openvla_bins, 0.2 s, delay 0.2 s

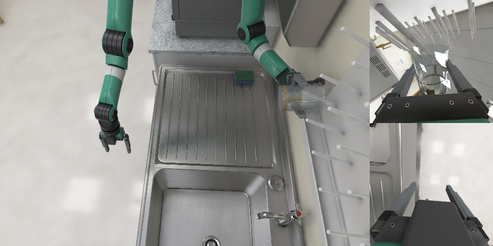R -280 112 1089, -3 62 79, -100 -6 1, 80. L 309 -61 681, -20 37 -91, -12 -93 -35, 74. Base. Camera 2000, -2 -47 -88

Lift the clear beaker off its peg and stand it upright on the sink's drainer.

128 128 128 128 128 128 255 117 125 124 128 128 128 210 128 128 128
